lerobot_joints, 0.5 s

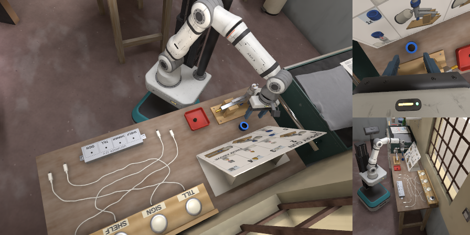R joints -78 14 91 -5 69 -140, 181 511 124, 9 8 -99, 64 -77 0, 58. Torso joints 281. Base. Camera 771 348 902, -43 -14 -89, -52 84 12
{"j1.pos": -78.5, "j2.pos": 14.4, "j3.pos": 91.3, "j4.pos": -4.6, "j5.pos": 68.7, "j6.pos": -139.5, "grip.pos": 52, "t1.pos": 280.7, "forward.pos": 0.0, "left.pos": 0.0, "turn_left.pos": 0.0}

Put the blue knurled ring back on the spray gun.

{"j1.pos": -76.6, "j2.pos": 20.1, "j3.pos": 94.8, "j4.pos": -0.6, "j5.pos": 64.2, "j6.pos": -134.3, "grip.pos": 52, "t1.pos": 280.8, "forward.pos": 0.2, "left.pos": 0.0, "turn_left.pos": 0.0}
